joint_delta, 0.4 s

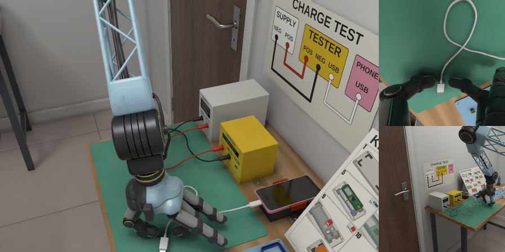R joints -36 61 -52 132 -79 -41 103, 543 -96 11, 13 -5 -99, 94 -31 14, 26, tips 0 -26 158, 30 122 159, 0 23 160, -30 124 157. Torso joints 563. Camera 480 -601 692, 18 78 -60, 97 -22 0

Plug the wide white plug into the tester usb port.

R502503503499506499496501t500500500i500503497m500500500r500500500
